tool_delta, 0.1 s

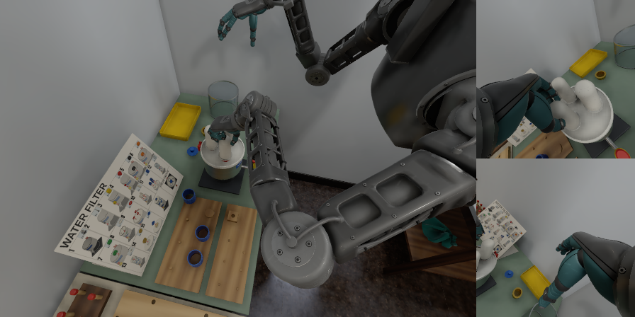R 11 384 774, -25 97 -5, -95 -25 -16, 96, tips 15 -12 123, 21 106 124, 4 106 125, -13 107 122. L -25 577 474, 0 100 0, 92 0 -38, 37, tips 15 -21 124, 24 -73 125, 6 -73 125, -10 -42 56. Base. Camera 1638, 3 82 57, 100 -3 0

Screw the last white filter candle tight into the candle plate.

R500500500500500500500t500500500r500500500 L500500500499501553485t501490498i499506499m500506498r500500500 B500500500
